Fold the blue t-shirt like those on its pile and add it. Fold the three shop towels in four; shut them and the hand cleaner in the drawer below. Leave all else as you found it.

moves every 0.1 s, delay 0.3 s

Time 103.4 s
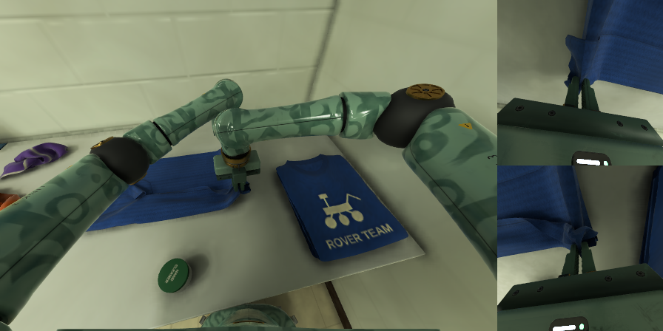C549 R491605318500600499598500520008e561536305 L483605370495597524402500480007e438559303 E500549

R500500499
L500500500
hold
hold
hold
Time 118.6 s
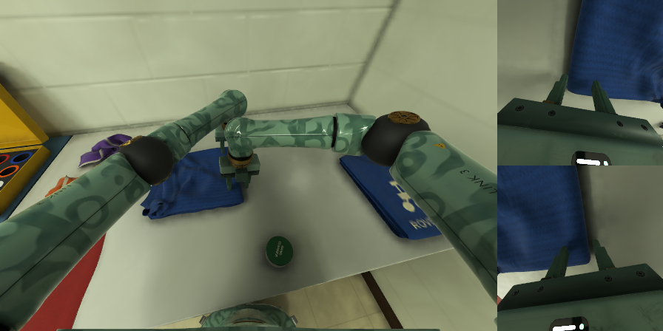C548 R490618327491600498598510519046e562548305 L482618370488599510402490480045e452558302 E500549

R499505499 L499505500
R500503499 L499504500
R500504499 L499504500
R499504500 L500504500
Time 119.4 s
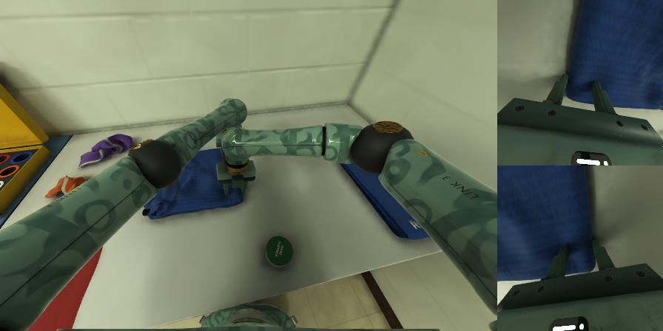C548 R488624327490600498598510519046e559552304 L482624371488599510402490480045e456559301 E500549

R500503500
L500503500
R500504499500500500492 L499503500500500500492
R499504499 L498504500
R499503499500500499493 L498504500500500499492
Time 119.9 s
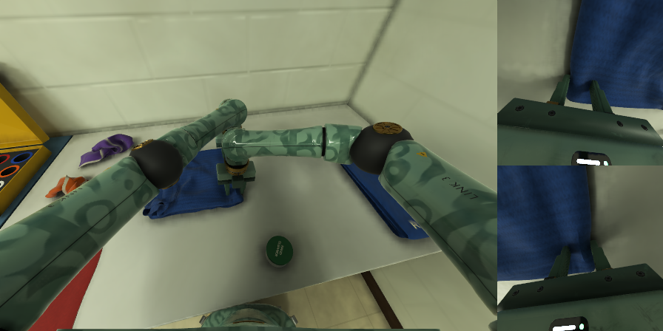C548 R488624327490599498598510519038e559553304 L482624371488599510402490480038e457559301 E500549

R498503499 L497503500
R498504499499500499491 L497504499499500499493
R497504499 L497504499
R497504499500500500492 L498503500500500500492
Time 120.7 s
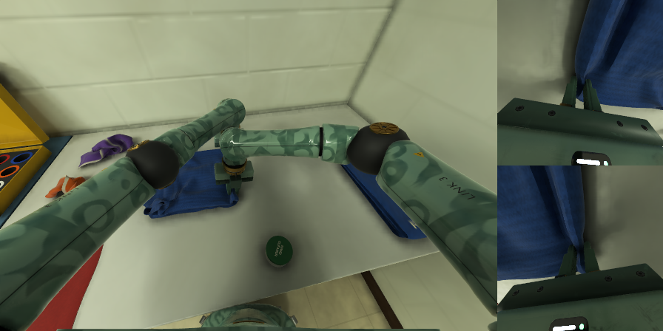C548 R486624327489599499598511519014e558552304 L480624370488599510402490481013e454560301 E500549

R497504499499500500495 L495503500500500500500
R497504498 L495503500
R497504498 L494504500
R497503498
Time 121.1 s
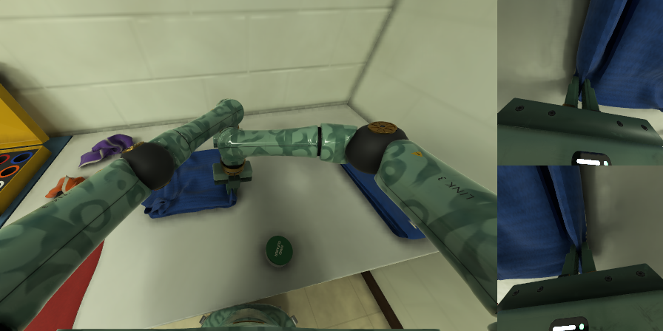C548 R485624327490599498598510519008e556552304 L479624370489599510402491481008e451561302 E500549

L497503499
hold
R499504499
L498504500
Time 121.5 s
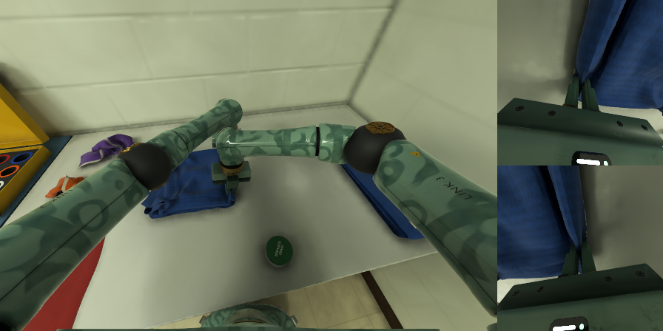C548 R484623326490599498598510519008e556552304 L478624370488599510402490481008e449562302 E500549

hold
hold
R498498499500500499500 L497498500
R497492498 L496491499500500499500
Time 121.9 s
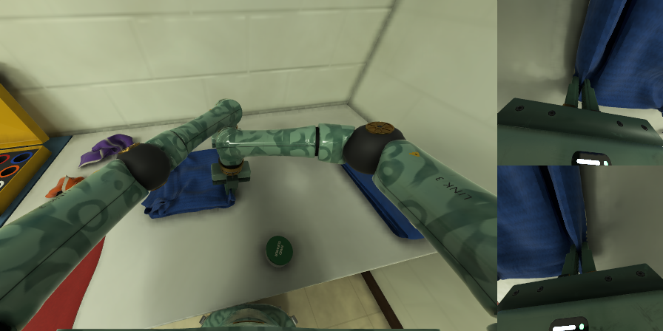C548 R484623326490599498598510519008e556552304 L478624370488599510402490481008e449562302 E500549

R496483498500499498500 L495481499501500498500
R496475497500500497500 L495474498501500497500
R496471497501500496500 L495470497501499496500
R496472497501499496500 L494470497501499496500
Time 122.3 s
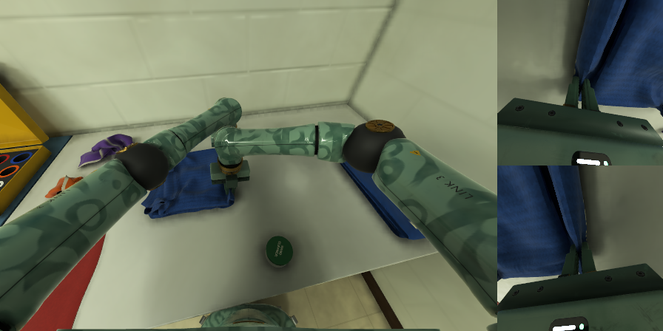C549 R483621326491600498598509519008e555550304 L477622369489599510402491481007e445562302 E500549

R496473497501498495500 L493470497501498495500
R496473496501498494500 L492471496501497494500
R496472496501497494500 L492471495501497494500
R496472495501497494500 L492471495501497494500
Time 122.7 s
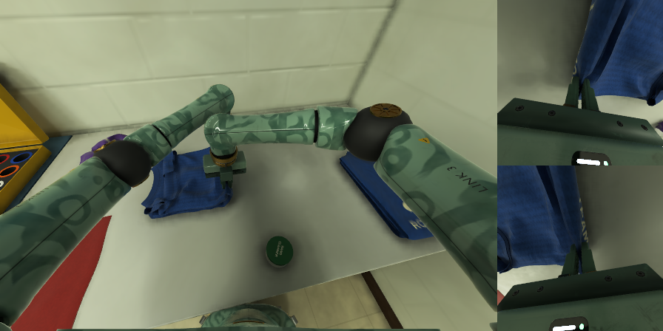C549 R482610325496600500598504520008e551541305 L475610369494599512402496480007e436560302 E500549

R497472495501497494500 L492470495501497494500
R497472495501497494500 L491470495501497494500
R496472495501497494500 L491470495501497494500
R496473496502497494500 L492471494501497495500
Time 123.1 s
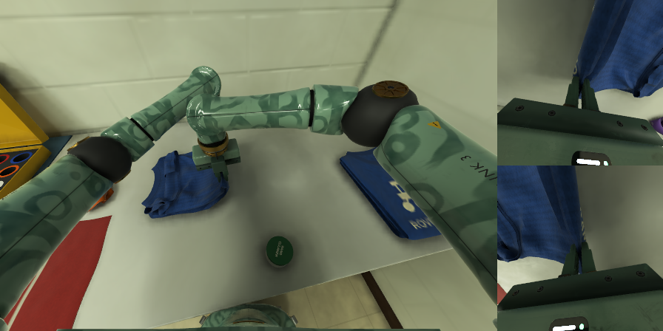C549 R480599323505600501597495524008e546532303 L472598367502599513403505476007e427557302 E500549

R499473496502496494500 L492471494502495494500
R502472497502494494500 L491470494503493494500
R503472498503492494500 L491470493503492494500
R504473498503491493500 L492471492503491494500
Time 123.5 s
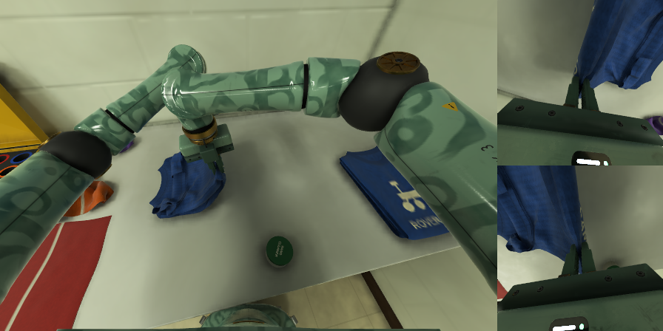C549 R479587322513599504595487528008e541523301 L469587365509598515405513472007e420553301 E500549

R506473498503490493500 L492471492503490493500
R506473498503490493500 L491471492503490493500
R506473498503490493500 L491471492503490493500
R505473498503490493500 L491471492503490494500
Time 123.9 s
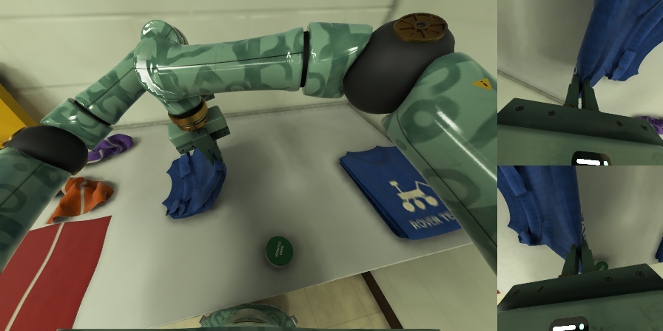C549 R480576321521597510589477539008e539515298 L465575362516596521411523462007e411549299 E500549

R505473499503490493500 L491471492503490494500
R506473499503490493500 L492471493503490494500
R507475500504490494500 L494475493503490494500
R509478502504490495500 L495477493504489495500
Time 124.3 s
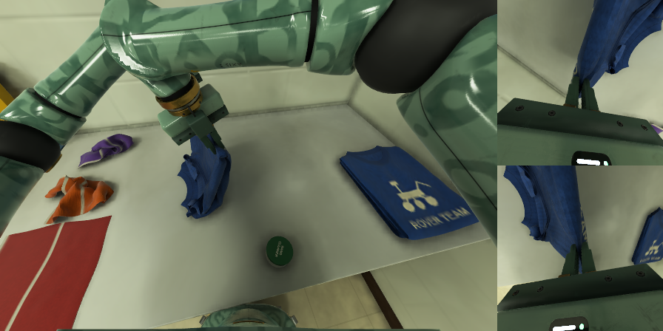C549 R482565320527595518580467550008e538508295 L461564359521594528419533451007e404545297 E500549

R510480503503489496500 L496480492504489496500
R510481504503489496500 L497480492504489496500
R511481504504489496500e512494500 L498481493503489496500
R511482504504489496500e513496501 L498481493503489497500
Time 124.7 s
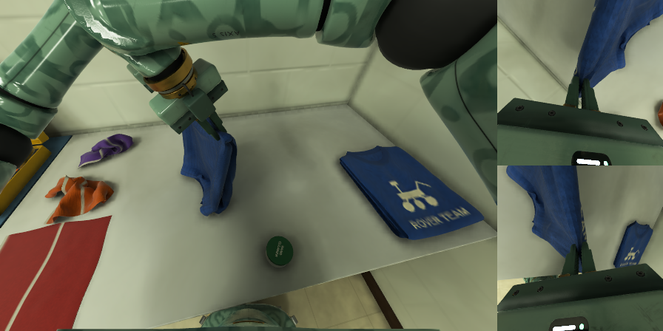C549 R485555321531591527570459559008e540502293 L459554356523590536431542441007e399541294 E500549

R511483505503488496500 L498482493503488497500
R510483506504489496500 L498483493504488497500
R509484506504489496500 L498484493505489497500
R508485507505489497500 L498484492505489497500
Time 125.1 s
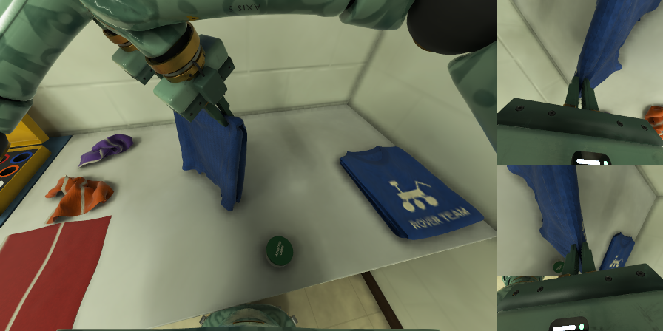C549 R490547323530588537557452567008e545500293 L458546353521587544443548433007e396536292 E500549

R508486507504489497500 L499485492504489498500
R508486507505489497500 L499485493504489498500
R509486507505488497500 L499485493504489498500
R509486507505488497500 L499485493505489497500
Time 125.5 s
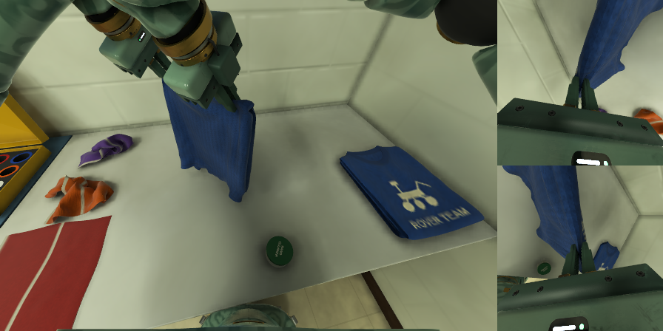C549 R493541326527584547544446572007e551499293 L457539350517583553457555428007e394532290 E500549

R510486509504489498500 L503485493505488498500
R512487510504489498500e520512507 L507486493504488499500
R514488510504488499500 L509487493504489499500
R514488510504488499500 L510487493504489499500
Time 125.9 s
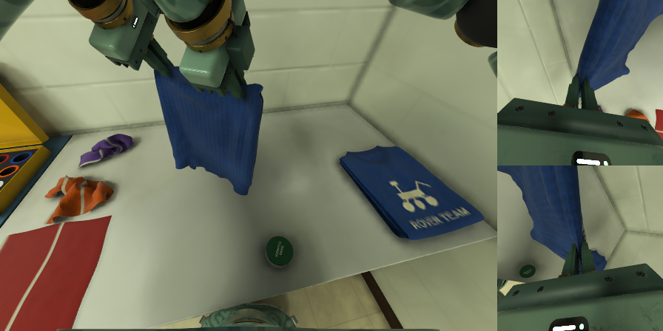C549 R497535329522580556529439574007e557500295 L456534348511579561471561426007e393526289 E500549

R513487510504489499500 L509486493504488500500
R513487510505489499500 L509486493504488500500
R513487510505488499500 L509486493504488499500
R513487510504488499500e520512502 L510486492504489499500
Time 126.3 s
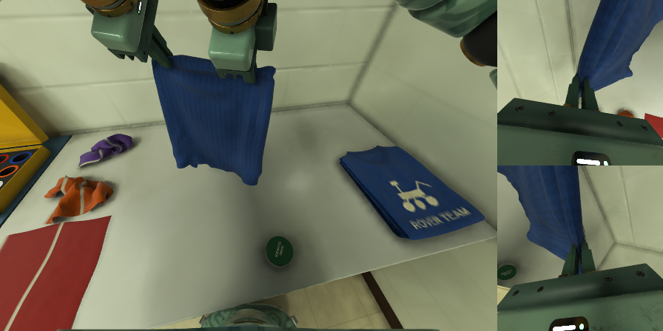C549 R502530334513576563516435575007e566506298 L460528345501575566484565426007e397517289 E500549

R513488511504488499500e520514502 L511487493504488500500
R514488511504488500500 L514488493504488500500
R516490512504488500500 L517489494504488500500
R516490512505489500500 L518488494504489501500
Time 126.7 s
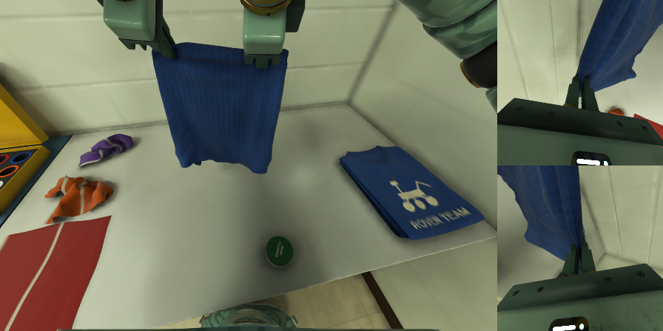C549 R508525339502572569503431572007e575513299 L464523342491571570497570428007e403507289 E500549

R515490511505489500500 L518489493504489501500
R515489511504488501500 L518488493504488501500
R515489512504488501500 L518489493504488501500
R515490512504489500500 L517489493504489500500
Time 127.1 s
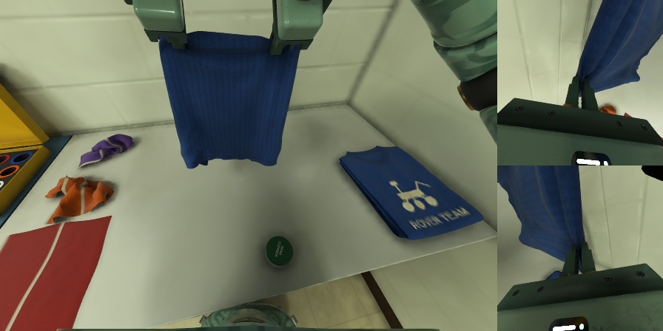C549 R514521344490568573491426567007e582523300 L471519340478567571508574433007e414496287 E500549

R512492509504491500500 L514491494504491500500
R509494506503493500500 L510493496503493500500
R504496503502496500500 L505496497
R501498500
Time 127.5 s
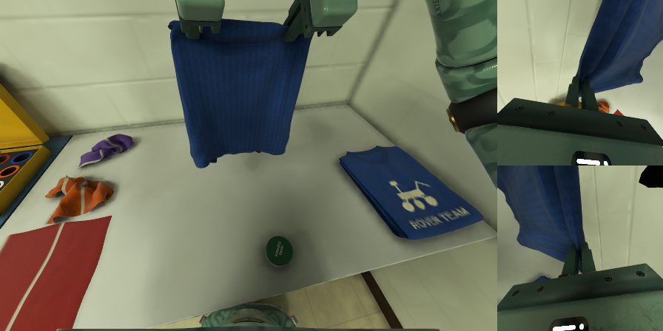C549 R520517349477564573481423561007e585531300 L478515337466563570518577439007e427487284 E500549

hold
hold
hold
hold
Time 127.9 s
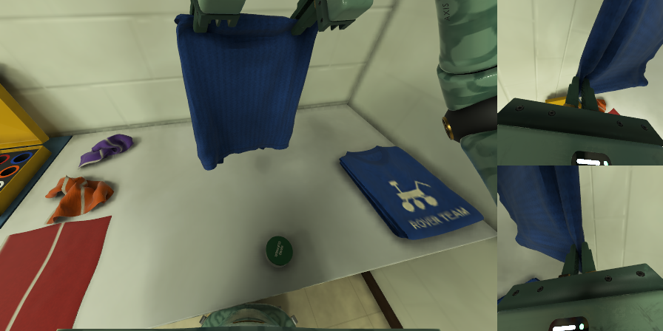C549 R522516350474562574479422559007e586533300 L480514337463562569521578442007e430485283 E500549

hold
hold
hold
hold
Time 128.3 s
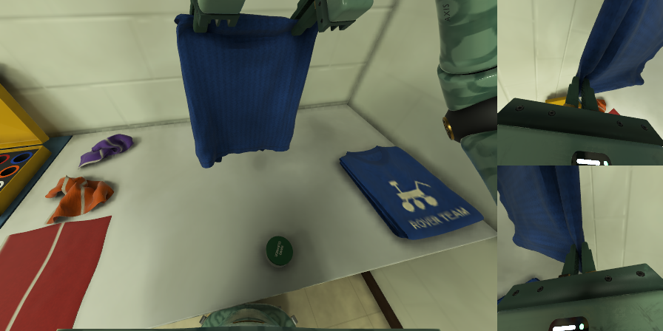C549 R522516350474562574479422559007e586533300 L480514337463562569521578441007e429485283 E500549

hold
hold
hold
hold
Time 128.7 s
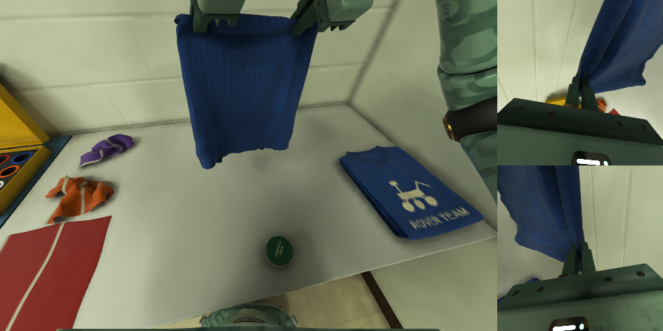C549 R522516350474562574479422559007e586533300 L480514337463562569521578441007e429485283 E500549

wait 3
R500500500 L500500500
hold
Re498503499 Le501499503
Re498503498 L500500499e501497503
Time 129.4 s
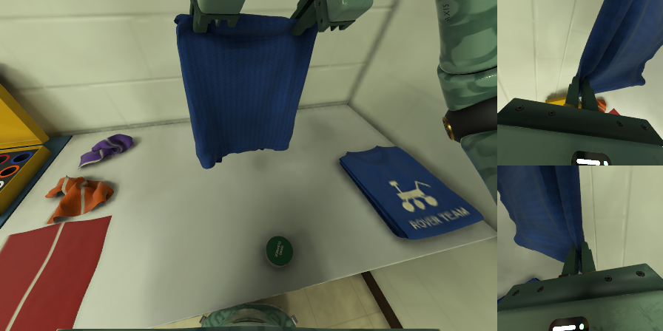C548 R522516350474562574479422559007e586533300 L480514337463562569521578442007e429485283 E500549

Re500501496 L500500499500499500500e500494502
R500501499e501500495 L500501499e500494502
Re502499494 Le500492502
R500501499e501499494 Le499492502
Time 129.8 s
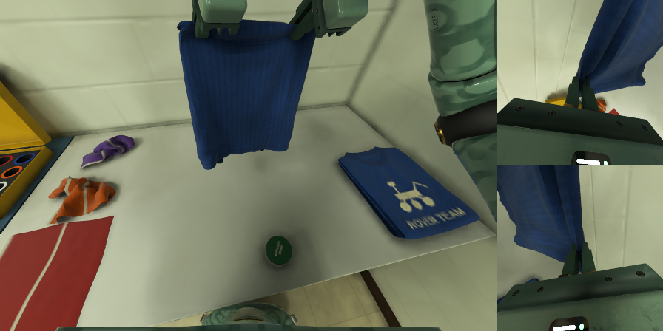C548 R522520352474562574479422559007e586537301 L480517339462562569521578442007e430487285 E500549

Re501499493 Le499491501
Re501498492 Le499491502
Re502497491 Le499490502
Re502497491 Le499489502
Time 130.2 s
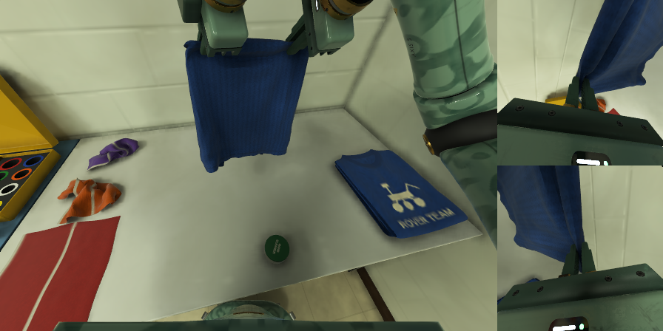C549 R522527354474562574479422559007e586543302 L480524341462562569521578442007e429491289 E500549

Re501497491 Le500490502
Re501497491 Le500490502
Re502496490 Le500490502
Re502495490 Le500490502
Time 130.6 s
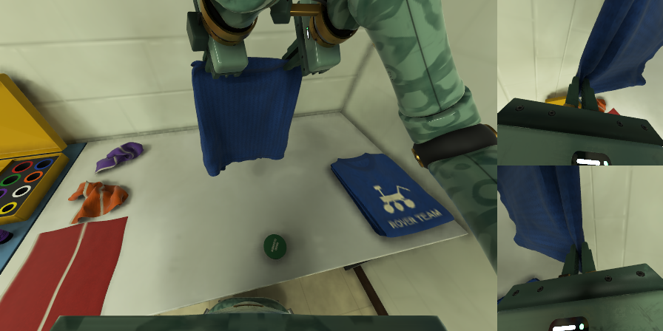C548 R522536358474562574479422559007e587551301 L480533345462562569521578442007e429496293 E500549

R500499499e502494490 Le500490502
Re502495490 Le500491502
R500499499e502495490 Le500491502
Re502494490 Le500491502
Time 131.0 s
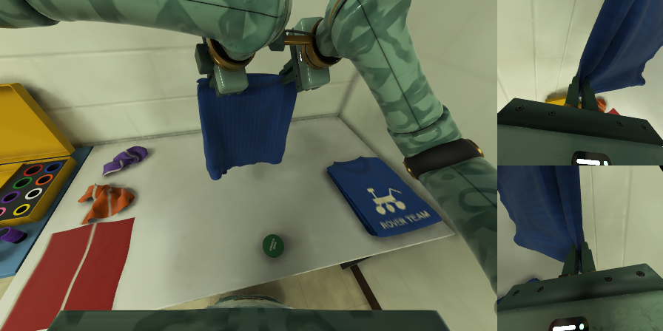C548 R522545361474562574479422559007e587558300 L480543348462562569521578441007e429501297 E500549

Re502493490 Le501491502
Re502494492 Le500493501
R500499499e502495494 L499499499e500494501
R500499499e501497495 L499499499e500496501
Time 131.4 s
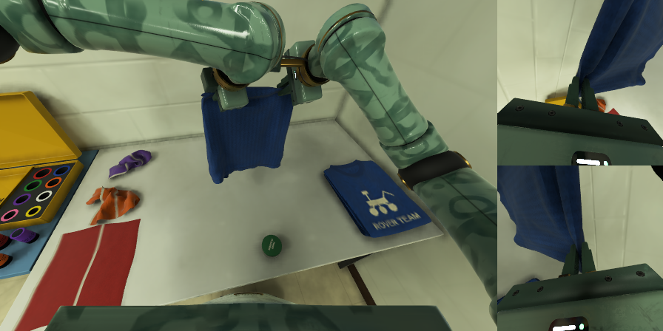C548 R522554363474563574479422559007e588564299 L480551350462562569521578441007e430506300 E500549

Re501497496 Le500496500
L500498499
R500498499
hold
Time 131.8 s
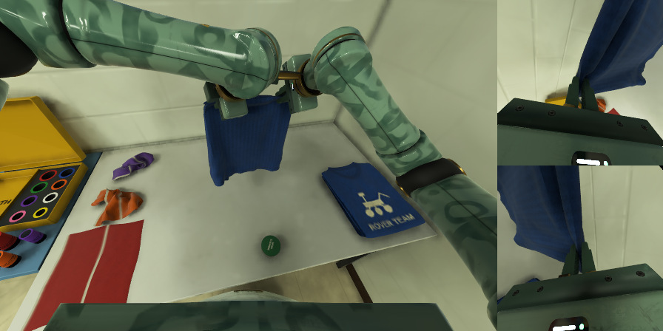C549 R522559365474562574479422559007e588567298 L480556351462562569521578441007e430509302 E500549

hold
R500499499
hold
hold
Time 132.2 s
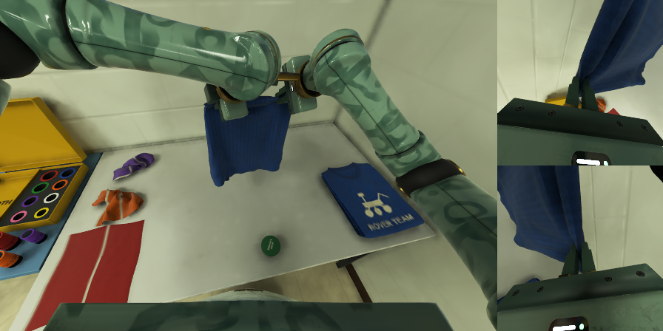C548 R522559364474563574479422559007e588567298 L480556351463562569521578441007e430509302 E500549

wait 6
R500498499501499500500e488513498
Re474526496
R499499499e464531495
Re459529495
Re456526493
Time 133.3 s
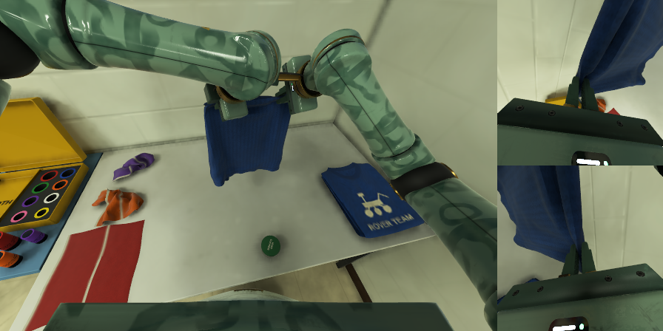C548 R522559364473562573479422558007e583573297 L480556351463562569521578441007e430509302 E500549

Re454522492
Re452518491
Re462512493
hold
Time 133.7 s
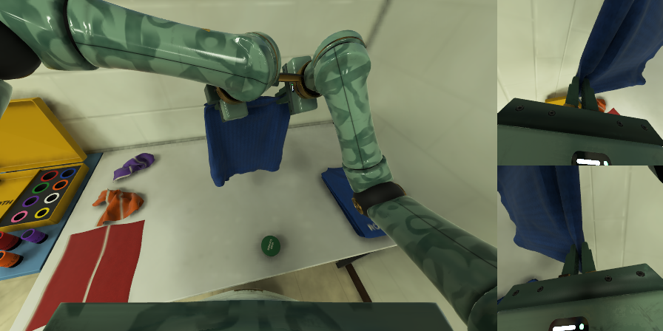C549 R522559365473562573479422558007e566584294 L480557352463562569521578441007e430509302 E500549

hold
hold
hold
hold
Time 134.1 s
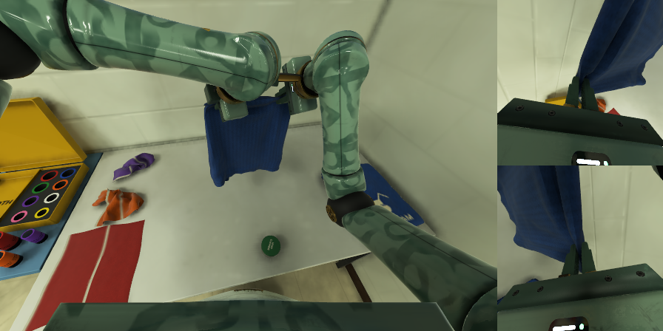C549 R522559365473562574479422558007e557587292 L480556351463562569521578441007e430509302 E500549

hold
R500499499500500500500
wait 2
B500496499
B501489497
B502481495
R504500500 L504499500500500501500 B502473493
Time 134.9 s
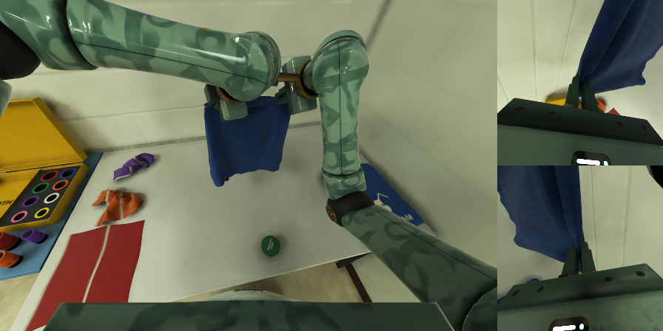C548 R522559364473562574479422559007e557587292 L480556351463562569521578441007e431509302 E500549

B502465492
L501499499 B503457490
B503451488
B503446487
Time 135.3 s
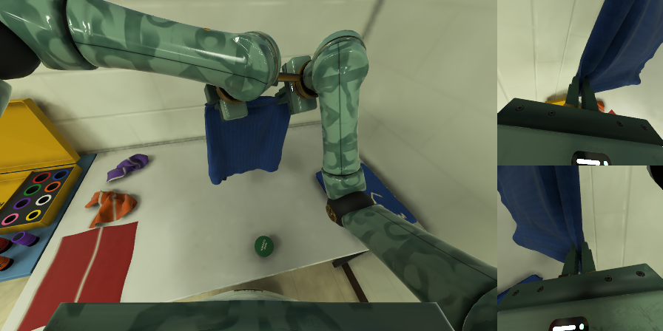C549 R522559365474562574479422559007e559587292 L480556352462562569521578441007e433509302 E500549

B504443486
B504440485
B504438485
B504438485
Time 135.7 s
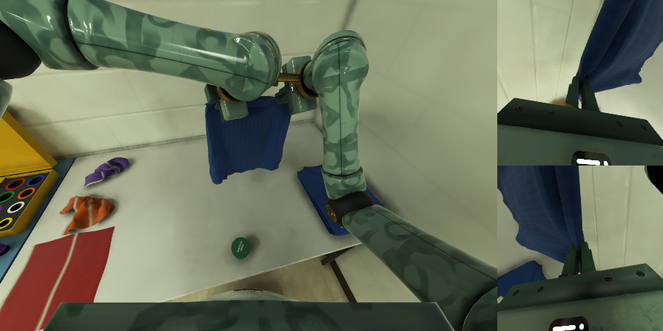C549 R522559365473562574479422559007e560587292 L480556352462562569521578441007e434509303 E500549

B504439485
B503442486
B503446487
B503453488
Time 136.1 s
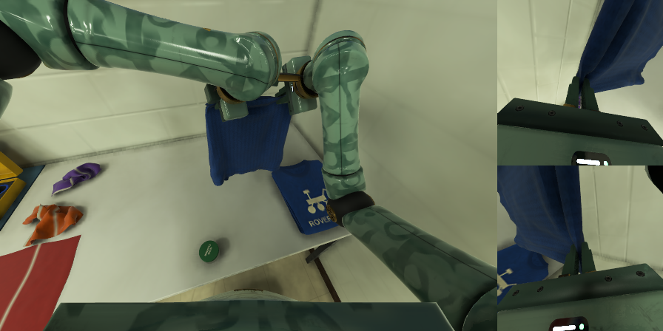C549 R522559365473562574479422559007e560587292 L480556352462562569521578441007e433509302 E500549

B503459490
B503465492
B502473494
B501482495
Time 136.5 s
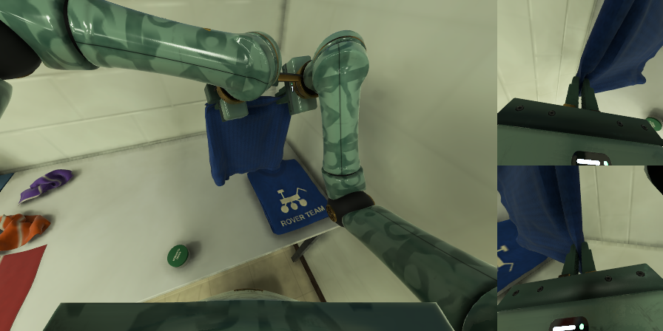C548 R522559365473562574479422559007e558587292 L480556352462562569521578441007e432509302 E500549

B501490497
hold
hold
hold
